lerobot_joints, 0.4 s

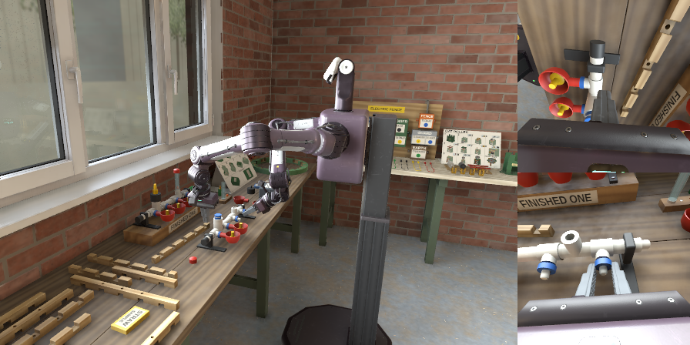R joints 86 -5 -134 100 -71 -63 29, 472 -16 44, 82 -1 -58, -1 -100 0, 24. L joints 102 50 -121 84 -60 22 36, 538 281 118, 0 -26 -97, 100 -1 0, 0. Torso joints 740. Base. Camera -70 1509 692, 29 -92 -27, -95 -31 2
{"right_j1.pos": 86.3, "right_j2.pos": -5.0, "right_j3.pos": -134.0, "right_j4.pos": 100.4, "right_j5.pos": -71.4, "right_j6.pos": -63.2, "right_j7.pos": 29.4, "right_grip.pos": 22, "left_j1.pos": 102.0, "left_j2.pos": 49.9, "left_j3.pos": -121.3, "left_j4.pos": 83.6, "left_j5.pos": -59.8, "left_j6.pos": 22.2, "left_j7.pos": 35.7, "left_grip.pos": 0, "t1.pos": 739.7, "forward.pos": 0.0, "left.pos": 0.0, "turn_left.pos": 0.0}

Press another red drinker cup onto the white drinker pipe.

{"right_j1.pos": 86.2, "right_j2.pos": -4.9, "right_j3.pos": -134.0, "right_j4.pos": 100.4, "right_j5.pos": -71.5, "right_j6.pos": -63.2, "right_j7.pos": 29.5, "right_grip.pos": 40, "left_j1.pos": 101.9, "left_j2.pos": 49.9, "left_j3.pos": -121.3, "left_j4.pos": 83.6, "left_j5.pos": -59.8, "left_j6.pos": 22.2, "left_j7.pos": 35.6, "left_grip.pos": 0, "t1.pos": 739.7, "forward.pos": 0.0, "left.pos": 0.0, "turn_left.pos": 0.0}
